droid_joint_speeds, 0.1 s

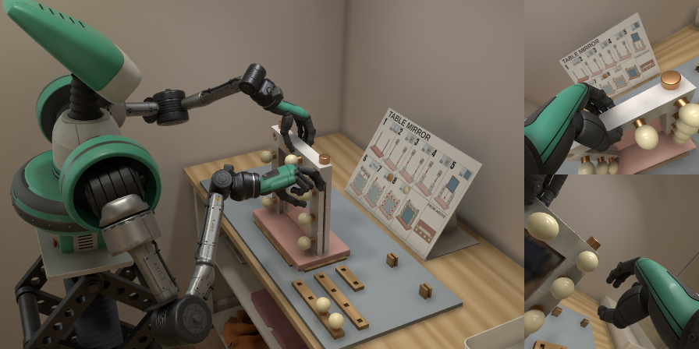R joints 15 35 -32 138 -33 -76 51, 497 -182 266, 69 -24 -68, 69 -8 72, 42, tips 17 20 124, 24 77 125, 6 78 126, -10 40 66, -21 39 60. L joints 76 22 -55 97 44 -91 62, 561 -1 301, 0 -19 -98, -100 -1 1, 30, tips 16 -28 123, 21 -73 126, 4 -74 126, -12 -75 121, -27 -75 109. Torso joints 265. Base. Camera -107 -1275 1026, 35 80 -49, 91 -41 -2

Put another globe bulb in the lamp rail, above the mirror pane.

[0.00, 0.31, 0.57, -0.22, 1.40, -0.31, -0.53, 0.52, 0.000, 0.000, 0.000, 0.000, 0.000, 0.000, 0.000, 0.000, 0.000, 0.000, 0.000, 0.000, 0.000, 0.000, 0.000, 0.01, -0.01, 0.00, 0.01, 0.00, -0.01, 0.00, 0.84, 0.007, -0.045, -0.020, -0.003, 0.013, -0.001, 0.008, 0.013, 0.000, 0.007, 0.012, 0.000, -0.001, 0.011, 0.000, -0.004, 0.000, 0.000, 0.00]
